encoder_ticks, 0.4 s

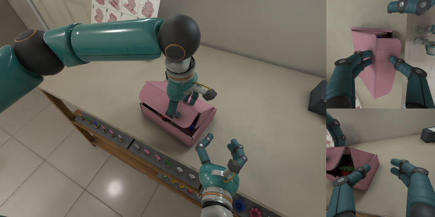R joints 36 60 -25 137 -4 -54 160, 543 -187 877, 93 25 -25, 22 -96 -14, 46, tips 0 -32 145, 12 31 146, -12 31 147. L joints 119 29 -66 74 83 -96 65, 564 -52 924, 14 -2 -99, -98 10 -14, 40, tips 0 29 145, 12 -28 146, -12 -28 147. Torso joints 377. Base. Camera 300 -175 1320, 47 35 -81, 54 -84 -4
2455,2728,1766,3611,2001,1428,3873,46,0,-32,145,12,31,146,-12,31,147,3397,2373,1300,2894,2996,952,2786,40,0,29,145,12,-28,146,-12,-28,147,377,0,0,2048

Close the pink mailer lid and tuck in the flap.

2661,2932,1686,3445,2542,1656,3753,46,0,-32,145,12,31,146,-12,31,147,3398,2373,1300,2894,2997,951,2785,38,0,29,146,12,-26,146,-12,-28,147,376,0,0,2048
